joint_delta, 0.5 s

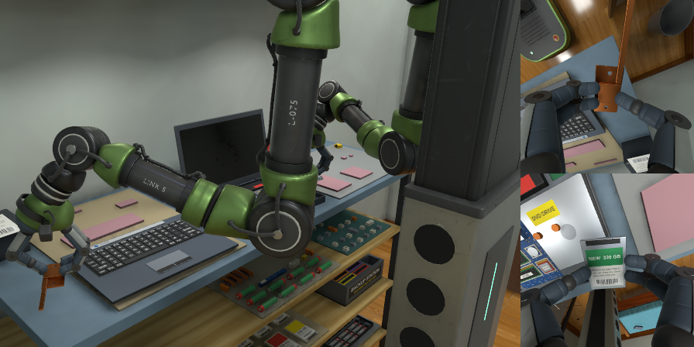R joints 25 -1 107 41 -105 96, 439 -313 924, 0 -1 -100, -34 -94 1, 41, tips 0 -29 129, 12 29 131, -12 29 131. L joints 33 -4 116 -17 -76 -155, 403 471 964, 0 0 -100, 50 86 0, 19, tips 0 18 129, 12 -17 131, -12 -17 131. Torso joints 727. Base. Camera -360 776 1441, 63 -69 -36, -73 -68 2

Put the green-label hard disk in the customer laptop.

R248487494483625622485t500508497i500493498m500493498 L500500500500500500485t500493497i500505497m500507496 B500500500
